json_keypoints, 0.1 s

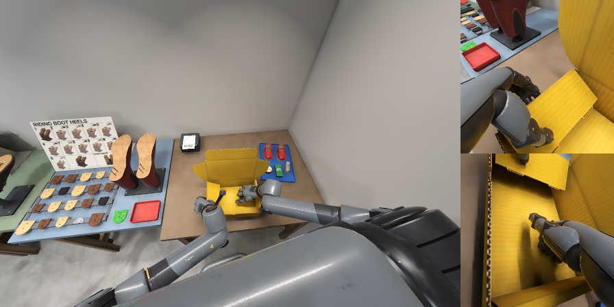R 383 -215 6, -11 -10 -99, 77 62 -15, 0, tips 67 95 80, 27 81 105, 6 82 108, -16 79 106. L 415 -10 65, 29 -36 -88, -58 -80 14, 48, tips 17 -13 124, 26 -79 125, 6 -78 124, -15 -73 121. Base. Head -17 52. Camera 117 -22 805, 60 -18 -78, -30 -95 0
{"right": {"points": [395.6, -202.8, 124.9, 374.9, -221.4, 7.7, 390.3, -209.0, 4.7], "thumb": [67.1, 95.2, 79.6], "index": [27.3, 81.1, 104.8], "middle": [5.6, 82.1, 108.1], "ring": [-15.8, 78.8, 105.9]}, "left": {"points": [379.9, 34.0, 170.9, 395.4, -37.1, 69.5, 435.1, 17.8, 60.2], "thumb": [17.4, -13.2, 123.8], "index": [26.4, -78.7, 124.7], "middle": [5.6, -77.5, 124.1], "ring": [-15.0, -73.4, 121.0]}, "base": [0.0, 0.0, 0.000], "head": [-0.301, 0.902]}

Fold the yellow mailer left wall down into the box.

{"right": {"points": [397.9, -201.7, 110.5, 371.6, -222.5, -5.1, 386.8, -210.2, -9.1], "index": [26.9, 80.7, 104.2], "middle": [5.6, 100.3, 115.0], "ring": [-16.1, 78.7, 105.8]}, "left": {"points": [379.2, 31.2, 163.8, 402.4, -27.8, 58.8, 431.8, 12.9, 54.5], "thumb": [17.3, -19.1, 122.7], "index": [26.5, -73.3, 124.4], "middle": [5.6, -76.9, 124.1], "ring": [-15.1, -73.0, 121.1]}, "head": [-0.298, 0.900]}
